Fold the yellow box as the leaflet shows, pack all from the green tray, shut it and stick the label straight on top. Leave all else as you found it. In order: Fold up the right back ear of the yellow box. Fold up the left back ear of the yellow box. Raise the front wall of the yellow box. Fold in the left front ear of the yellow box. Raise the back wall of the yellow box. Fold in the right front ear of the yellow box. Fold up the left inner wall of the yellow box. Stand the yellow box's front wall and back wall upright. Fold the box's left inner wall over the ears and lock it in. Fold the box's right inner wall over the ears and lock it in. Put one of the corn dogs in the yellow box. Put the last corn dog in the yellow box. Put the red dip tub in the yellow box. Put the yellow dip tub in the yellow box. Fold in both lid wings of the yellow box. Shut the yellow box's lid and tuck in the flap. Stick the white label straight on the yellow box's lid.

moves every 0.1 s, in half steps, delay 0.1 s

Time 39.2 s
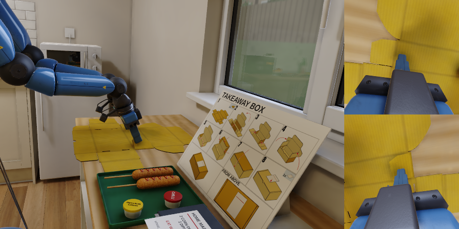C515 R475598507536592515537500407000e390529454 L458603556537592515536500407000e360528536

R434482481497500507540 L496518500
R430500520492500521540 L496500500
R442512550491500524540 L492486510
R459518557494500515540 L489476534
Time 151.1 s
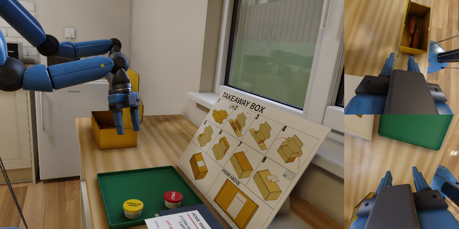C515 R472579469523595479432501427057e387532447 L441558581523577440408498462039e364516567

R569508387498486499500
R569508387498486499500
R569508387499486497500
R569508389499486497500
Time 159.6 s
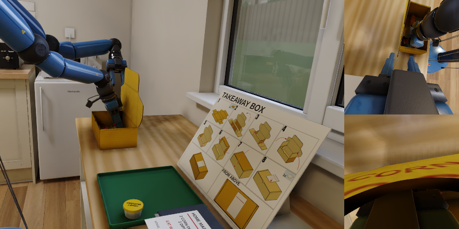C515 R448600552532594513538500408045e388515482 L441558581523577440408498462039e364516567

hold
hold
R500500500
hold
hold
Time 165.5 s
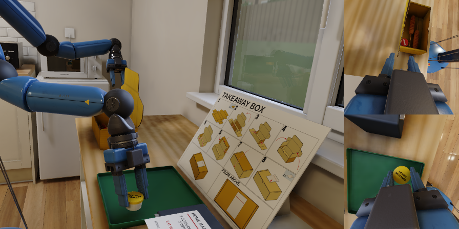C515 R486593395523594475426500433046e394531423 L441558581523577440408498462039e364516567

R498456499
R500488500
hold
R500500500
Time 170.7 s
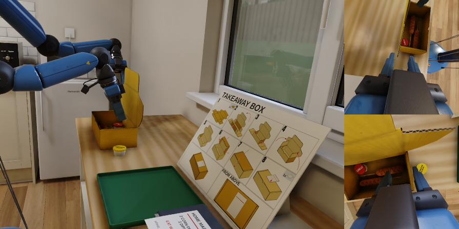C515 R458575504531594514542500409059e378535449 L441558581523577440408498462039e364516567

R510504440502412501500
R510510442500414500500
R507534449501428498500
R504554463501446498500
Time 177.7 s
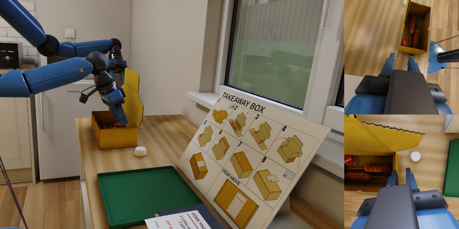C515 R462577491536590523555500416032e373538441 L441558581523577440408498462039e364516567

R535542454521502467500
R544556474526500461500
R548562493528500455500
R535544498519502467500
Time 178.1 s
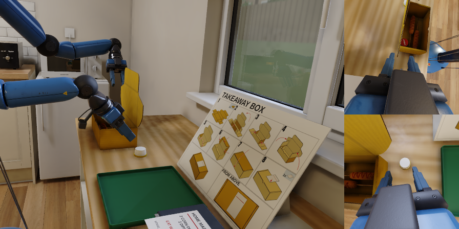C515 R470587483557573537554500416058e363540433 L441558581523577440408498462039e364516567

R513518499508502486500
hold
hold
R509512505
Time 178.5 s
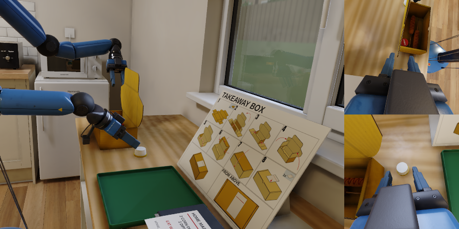C515 R473591483565564541553500416058e361540432 L441558581523577440408498462039e364516567

R519524512
R525528514
R525528514
R523528513
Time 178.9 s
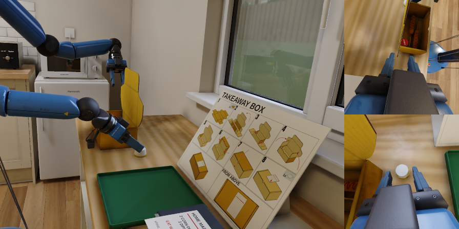C515 R477596485565564541553500416058e365540434 L441558581523577440408498462039e364516567

R521524512
R512514507
hold
hold
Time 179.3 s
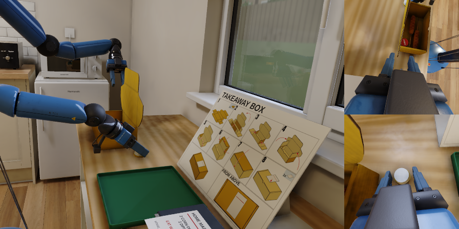C515 R481600487565564541554500416058e372538436 L441558581523577440408498462039e364516567

R500500500500500500495
R500500500
hold
hold
hold
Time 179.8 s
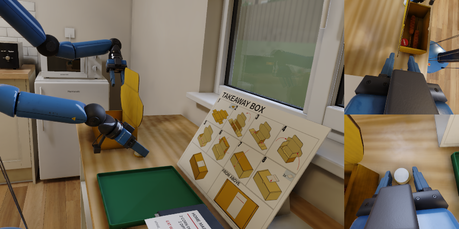C515 R481600487565564541554500416056e372538436 L441558581523577440408498462039e364516567

R498500499500500500495
hold
R500498500500500500495
hold
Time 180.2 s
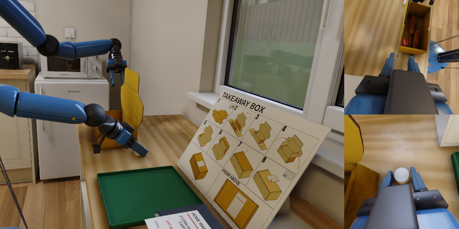C515 R481600487565565541554500416048e372538436 L441558581523577440408498462039e364516567

hold
R500500500500500500495
hold
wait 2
R493484484493504512500
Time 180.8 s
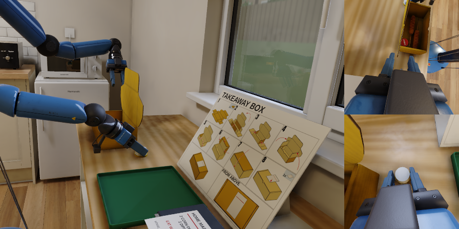C515 R481600487565564541554500416044e372538436 L441558581523577440408498462039e364516567

R484468468485508528505
R478476462479508539500
R476492463476508544500
R474500462478508547500
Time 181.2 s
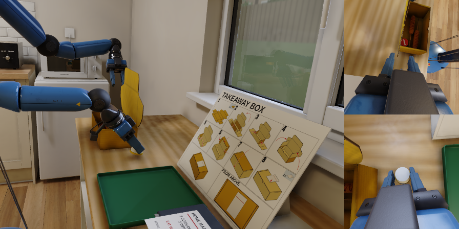C515 R477596481550581529549501413043e372538436 L441558581523577440408498462039e364516567

R473502464478506547500
R471502465475506548500
R469500464475506548500
R469500464478506547500
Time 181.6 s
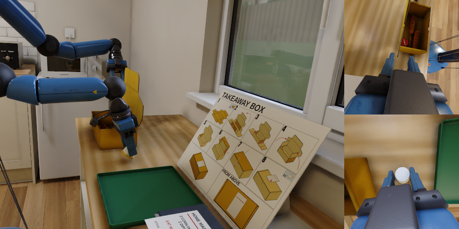C515 R471597473520597512544502410043e383535440 L441558581523577440408498462039e364516567

R471498465478506547500
R470498467475506548500
R471500470476506546500
R476506478480504540500
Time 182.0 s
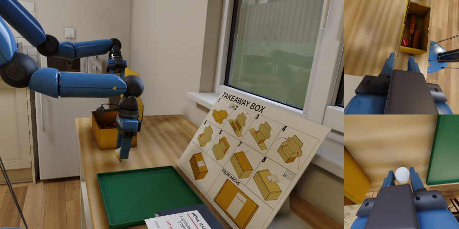C515 R465597466484599494540501408043e397528444 L441558581523577440408498462039e364516567

R481512484486502531500
R483514489489500528512
R486510492492500521500
hold
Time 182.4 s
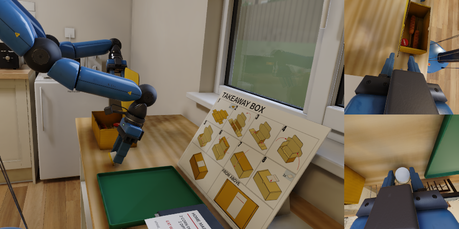C515 R461599463461591484539500408043e412517448 L441558581523577440408498462039e364516567

hold
R498500499500500500500
hold
hold
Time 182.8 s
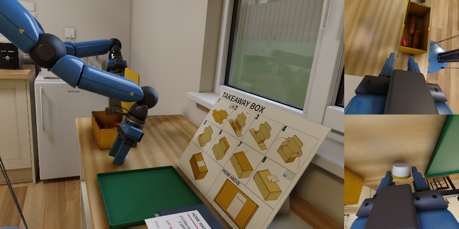C515 R460600462459590483538500408055e415514449 L441558581523577440408498462039e364516567

hold
hold
hold
hold
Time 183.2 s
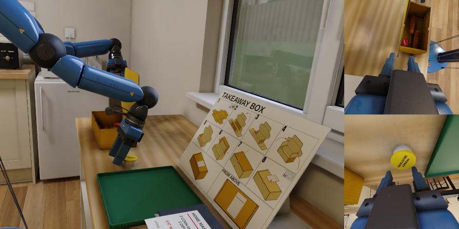C515 R460600462460590483538500408055e415514449 L441558581523577440408498462039e364516567

R500498500501500498503
R504496500504500489500
R509494499508500479500
R510492497510500474500
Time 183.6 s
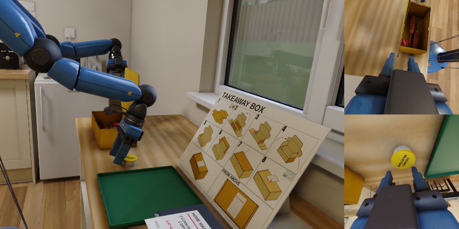C515 R461599462465592485538500408055e411517448 L441558581523577440408498462039e364516567

R511492498512500470505
R517494500516500463500
R524494505520500454500
R531498508520500448500
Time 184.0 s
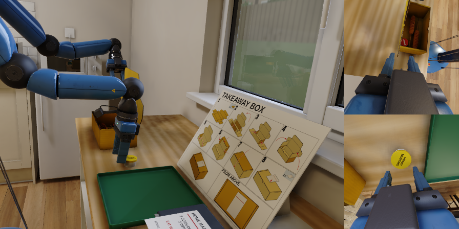C515 R465598462490599496538500408060e397529443 L441558581523577440408498462039e364516567

R534504511519500450500
R532516512520500454500
R528524511517500462495
R518516505509500478500
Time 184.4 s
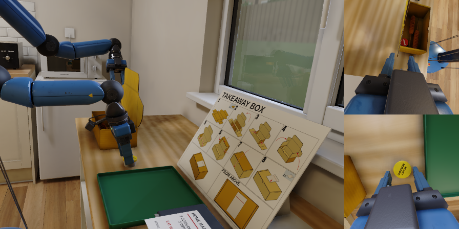C515 R471600465525596510538500408060e381536437 L441558581523577440408498462039e364516567

R506506502503500493500
hold
R500500500500500500495
hold
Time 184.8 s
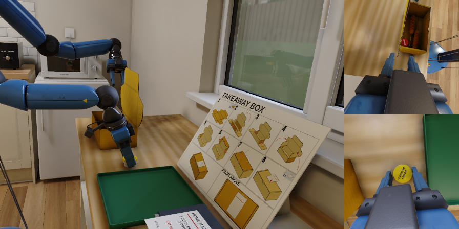C515 R473601465532594513538500408051e378537436 L441558581523577440408498462039e364516567

R500498500500500500495
hold
R500500500500500500495
hold
R500494500500500500495
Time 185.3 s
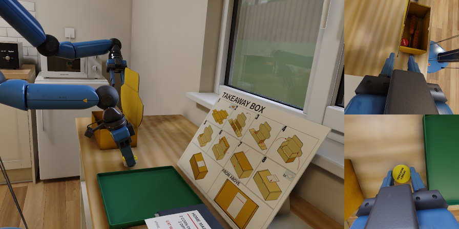C515 R473601465532594513538500408046e378537436 L441558581523577440408498462039e364516567

R500476500500500500505
R500456500
R498438499500500500505
R498436499
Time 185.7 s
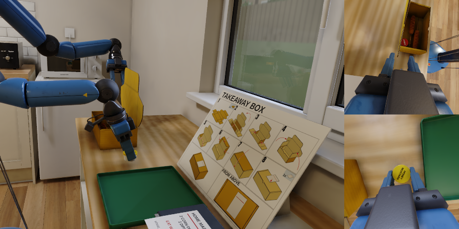C515 R473595465532594513538500408045e377537436 L441558581523577440408498462039e364516567

R500460500
hold
hold
R500500500
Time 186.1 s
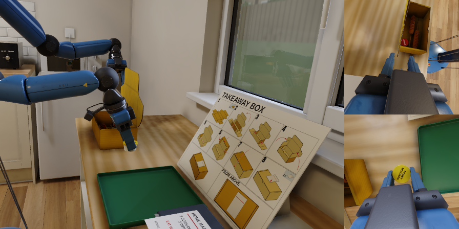C515 R473588465532594513538500408045e377537436 L441558581523577440408498462039e364516567

R497494507
R486474537
R475454565
R469452580
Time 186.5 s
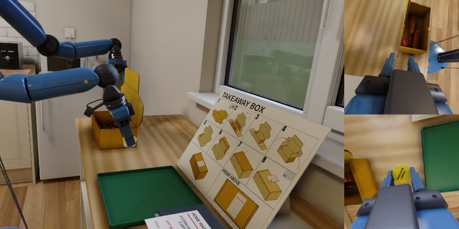C515 R471584471532594513538500408045e377537437 L441558580523577440408498462039e364516567

R469462587
R469476591
R469488591
R468496593
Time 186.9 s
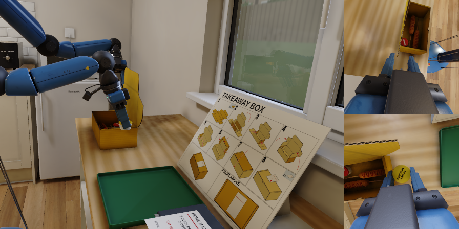C515 R464577490532594513538500408045e377536442 L441558581523577440408498462039e364516567

R468498593
R468498593
R468498595
R468500595
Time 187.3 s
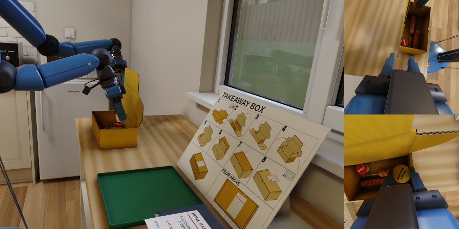C515 R457576511532594513538500407045e379535450 L441558581523577440408498462039e364516567

R468500593
R471502592
R479512586
R504540562
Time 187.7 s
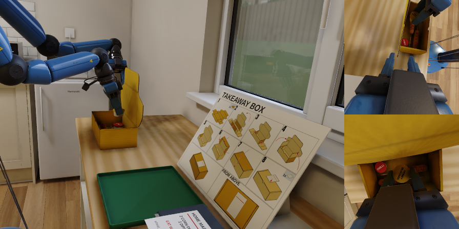C515 R451577531532594513538500407045e381530461 L441558581523577440408498462039e364516567

R526570534
R522590511
R509590499
R501564496
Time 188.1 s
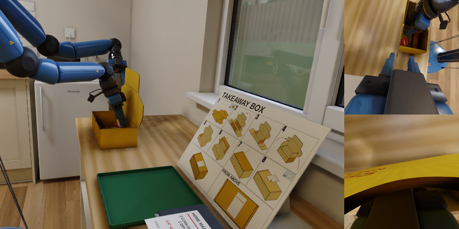C515 R454593538531594512538500407045e385525469 L441558581523577440408498462039e364516567

R501534498500500500510
R499514497500500500500
hold
hold
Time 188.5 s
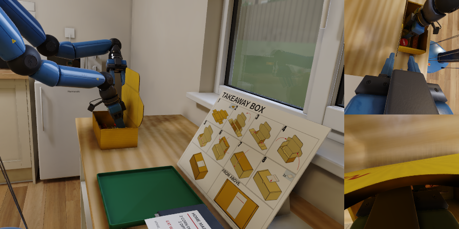C515 R454600538532594513538500408054e387524470 L441558581523577440408498462039e364516567

hold
hold
R499446497500498500500
R495394492503494499495
R483390472505482498500
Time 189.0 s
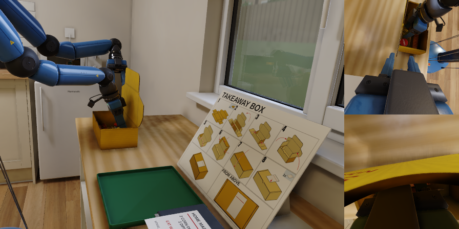C515 R454592538532594514539500408055e386525469 L441558581523577440408498462039e364516567

R475410449507468498500
R488428427510454497500
R515446407513442494495
R534462395515434495500
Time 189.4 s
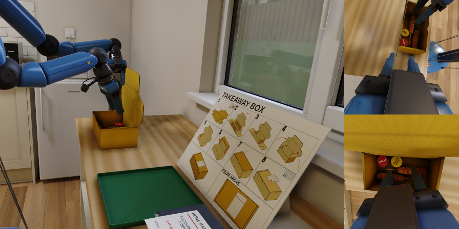C515 R451574525528592528563505422045e379533456 L441558581523577440408498462039e364516568

R544470391515432495495
R547472390516432493500
R546472391516432493500
R549472397516430493500
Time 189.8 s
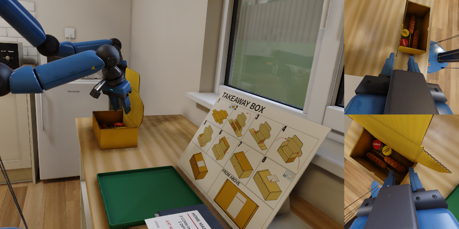C515 R460567501512586550593508464040e381535442 L441558581523577440408498462039e364516567

R555470403517426494500
R557470441515432495500
R560474493513442494497
R562476528510450495500
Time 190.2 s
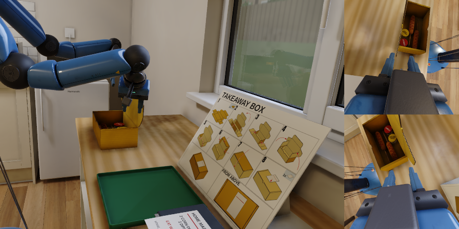C515 R472561485486579560599505516040e399528437 L441558580523577440408498462039e364516567

R548480531508462497500
R521490517503482497500
hold
hold
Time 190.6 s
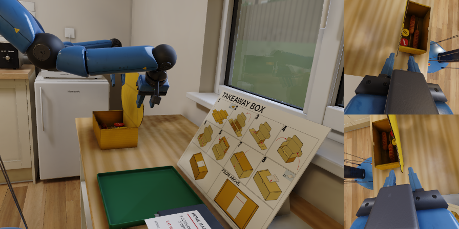C515 R481558490474576559592502538037e417514441 L441558581523577440408497462039e364516567

hold
hold
hold
hold
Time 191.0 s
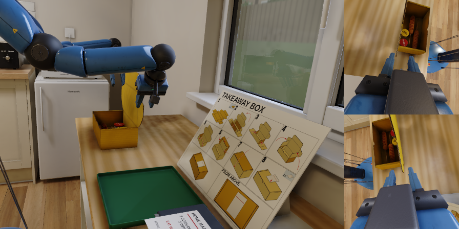C515 R480558490475576559593502538037e417514441 L441558580523577440408498462039e364516567

hold
hold
R488524515501500496500 L515524484501502496500
R480548529502500494493 L529548470503502493491
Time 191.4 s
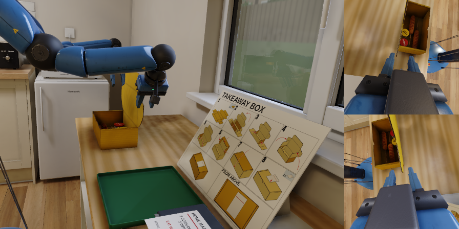C515 R480558490475577559593501538037e417514441 L441558580523577440408498462039e364516567

R483544528501502496500 L523544473502502494500
R492524516 L513524484
R497510507 L505510493
hold
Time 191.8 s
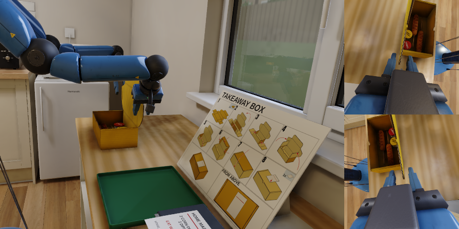C515 R477566495477577560593499537034e413518442 L446566575524577441407501463030e365516565

hold
R498498499500500500470 L498498499500500500470
hold
hold
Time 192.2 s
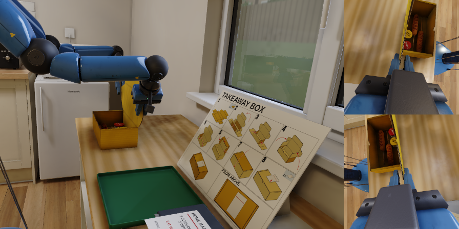C515 R477566495477577560593499537009e413518443 L446567575525577441407501463009e365516565

hold
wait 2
R496500499499508502500 L496498499499490502500
R493500497499520502500 L493498497499478502500
R486500497499532502500 L488500493499468502500
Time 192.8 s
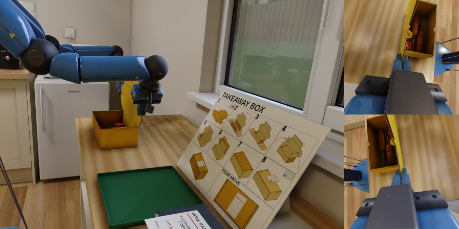C515 R477566495478577560594499535006e412518442 L445567575526577441408501461006e364517564

R480500497500542500500 L483500489500458500500
R474500496501552498500 L481500484501448498500
R470502499501558496500 L478500479500442496500
R468502505503562497500 L480500475500440494500
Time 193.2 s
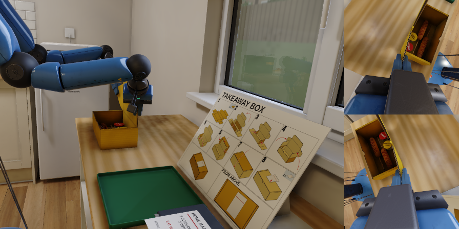C515 R474566494498577564600499504006e397529439 L442567574542577452425501434007e352528556

R469502509504564495500 L483502472500438494500
R470504512504564495500 L486504469498436493500
R469506514507562494500 L488504470499436491500
R471508514510562491500 L490506470501438487500
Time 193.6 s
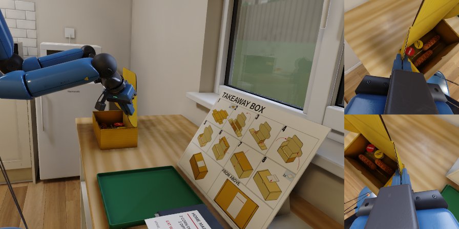C515 R467567495530575559591497458006e375538436 L438567568563574477463503407006e334538541

R473510515511560489500 L492508471499440485500
R475510516511554489500 L494510472499446485500
R479512515513550490500 L497510473499450485500
R483512515513544490500 L499510476498456482500
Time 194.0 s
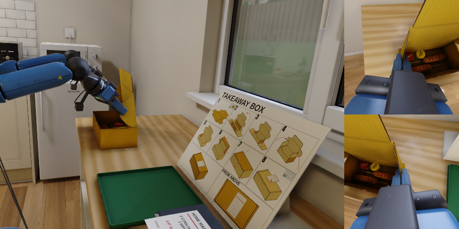C515 R461568498559567544563496423006e358540432 L435568562574567509508504400006e318540531

R484514513513536488500 L497512480499464480500
R486516509513526484500 L497514486502474479500
R487518506512516481500 L494516489504484478500
R491520501512508479500 L492518493507492477500
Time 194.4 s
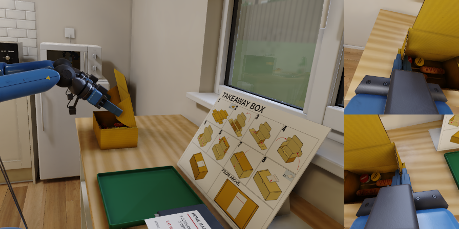C515 R457570500576556532539499408006e353540428 L434570558578556530536501407006e310540529

R492520499511504476500 L491520495509498478500
R493522497509500476500 L493520497509500476500
R492522499509500476500 L493520497509500476500
R494522500508500479500 L494520498508500479500
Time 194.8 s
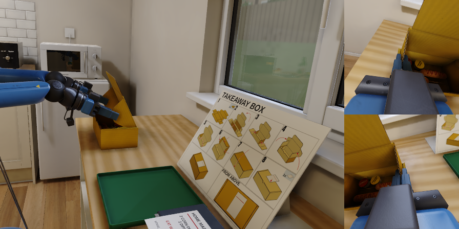C515 R455573500586538533535501406006e348540424 L432573557585538536539499408006e304540529

R496518500506498483500 L496516499506500483500
R496516500506498485500 L498514499506500485500
R497512501 L501510498
R499506502501500498500 L501504498501500498500
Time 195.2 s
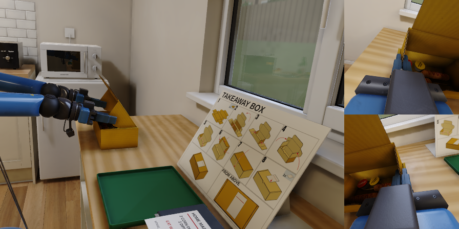C515 R453577499591524535536501407006e348540423 L431577556590523537538499408006e302540529

hold
hold
L502500501500500500518
hold
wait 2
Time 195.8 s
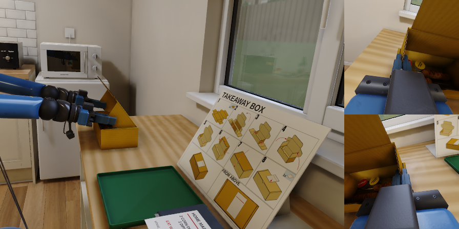C515 R453577499591522535536501407006e348540423 L431577556590522537538499408006e302540529

hold
hold
L498500499
L478492491
